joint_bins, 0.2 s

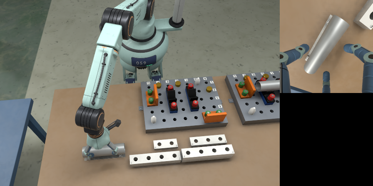R joints 21 53 57 3 62 -22, 603 -232 80, 0 0 -100, 100 0 0, 85, tips 0 -51 147, 44 25 146, -44 25 146. Torso joints 282. Base. Camera 982 -89 961, -59 4 -81, 10 99 -3

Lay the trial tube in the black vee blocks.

128 130 126 128 129 128 153 128 128 128 128 128 128 128 128 128 128 128 128 128
